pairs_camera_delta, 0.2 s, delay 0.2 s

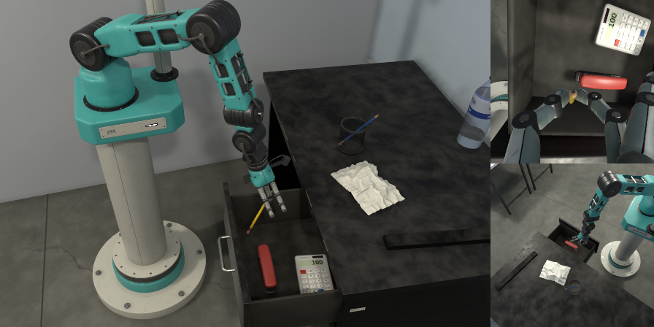R 66 99 1349, 24 76 60, 35 51 -79, 3, tips 0 -9 122, 19 77 116, 0 8 124, -19 77 116. Camera 1668, 0 -75 -67

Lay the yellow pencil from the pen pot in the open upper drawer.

position x=+8 y=+67 z=+63 rotation rx=-0.3 ry=-2.7 rz=-1.0 grip=-3 thumb thumb_x=+0 thumb_y=+3 thumb_z=-2 index index_x=+0 index_y=+4 index_z=-4 middle middle_x=+0 middle_y=-6 middle_z=-2 ring ring_x=+0 ring_y=+4 ring_z=-4
